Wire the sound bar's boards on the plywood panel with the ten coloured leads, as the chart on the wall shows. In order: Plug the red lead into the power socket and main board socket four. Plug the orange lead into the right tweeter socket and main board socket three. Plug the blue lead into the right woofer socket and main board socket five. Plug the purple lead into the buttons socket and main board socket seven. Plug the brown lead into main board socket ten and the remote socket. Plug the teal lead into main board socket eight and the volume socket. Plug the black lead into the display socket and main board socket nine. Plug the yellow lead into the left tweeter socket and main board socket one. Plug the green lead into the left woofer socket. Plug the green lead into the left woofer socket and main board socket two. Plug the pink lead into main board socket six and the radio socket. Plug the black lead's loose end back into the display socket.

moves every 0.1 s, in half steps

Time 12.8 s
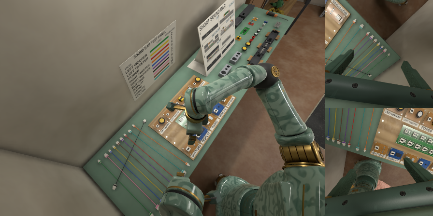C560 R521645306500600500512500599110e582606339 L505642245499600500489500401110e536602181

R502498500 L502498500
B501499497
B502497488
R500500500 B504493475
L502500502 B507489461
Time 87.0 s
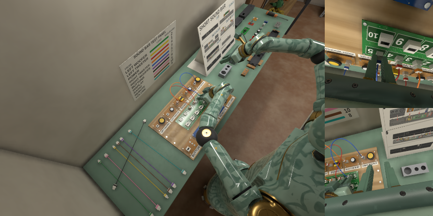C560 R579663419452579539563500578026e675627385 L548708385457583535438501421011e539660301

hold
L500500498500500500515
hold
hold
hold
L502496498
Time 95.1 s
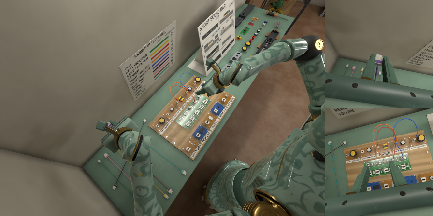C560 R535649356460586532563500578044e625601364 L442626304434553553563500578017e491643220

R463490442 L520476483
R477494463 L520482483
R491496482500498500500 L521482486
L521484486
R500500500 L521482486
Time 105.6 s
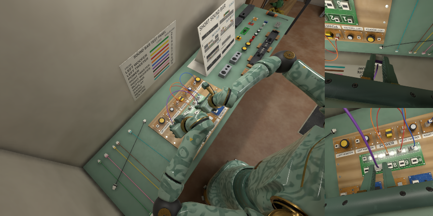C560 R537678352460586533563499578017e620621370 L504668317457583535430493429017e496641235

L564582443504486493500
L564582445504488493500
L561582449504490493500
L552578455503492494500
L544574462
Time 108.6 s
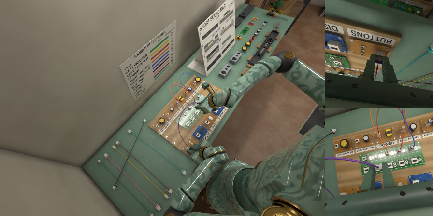C560 R537678352460586533563499578017e620621370 L524708300458584534438501422022e502662225

hold
L500498500
hold
L502496500
L505488495498500498500
L510478492497500495500
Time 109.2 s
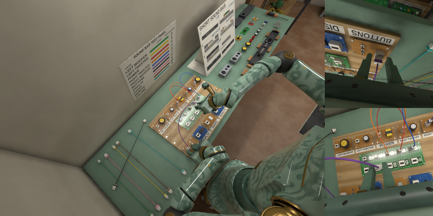C560 R537678352460586533563499578017e620621370 L525706300459585533438500422032e502661226

L517458485493500493500
L524436482492500490500
L517416485488502487500
L504410491484508489503
R500502498 L473420503480526498500
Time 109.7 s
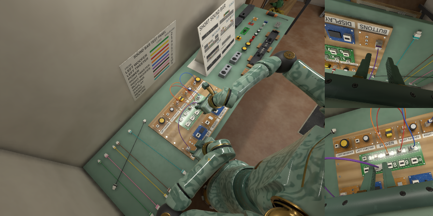C560 R537678352460586533563499578017e620621370 L528688297468591526434498425035e497649229

R499510496 L442438515480546510500
R492534490 L411456527477566524500
R487558485 L391470534477578532500
R485580485500502500500 L379476535479586537500
R488586487 L377476535478588539500
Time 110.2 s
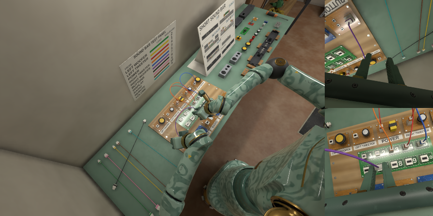C560 R534692349461586533564499577017e617628368 L502678304463588529407467482035e497647223

R495576493 L377476537478588539500
R499558496 L380476538478588539500
R500540498 L381478534478588540500
R500524500 L385486526477586542500
R502510500 L396506512472582548500
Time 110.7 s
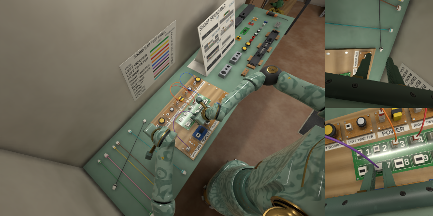C560 R534704348461586533564499577017e615638366 L471674312461583540440444557035e497649221

L407524498466578557500
L415542485465574562500
L421552478463574566500
L423556475463572566500
R500500500 L425556475463568564500
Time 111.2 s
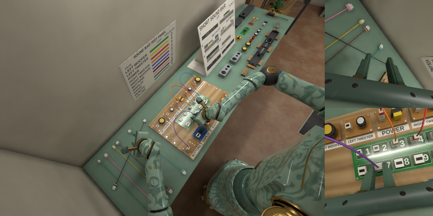C560 R534704348461586533563499577017e615638366 L449686308446571545521460589035e499653215

L429554480468558557500
L433556487474546548500
L440554494482530539500
L445556501490520531500
L446554506493514525500
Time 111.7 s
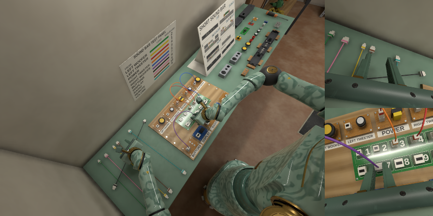C560 R534704348461586533564499577017e615638366 L432700306437559551558491581035e501657214

L450552506493510523500
L462540505495508517500
L477528502496506511500
L490512500
hold
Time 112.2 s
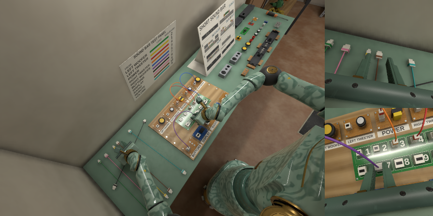C560 R534704348461586533564499577017e615638366 L425707307434554553562500578035e502661220

hold
R500502500 L499508504500500500488
R500508500 L495516507
R500514500 L491524513502498500500
R500516500 L491526515
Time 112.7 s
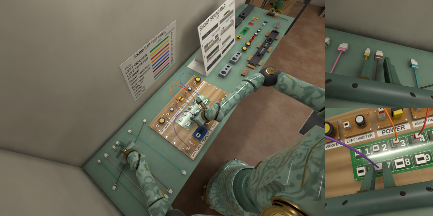C560 R534706349461586533563499577017e615639366 L423711309433553552562500579023e502662224

R500518500 L489522512
R500522502 L486514509
R500526502 L486508511
R500528502 L485504513
R500520502 L488504510
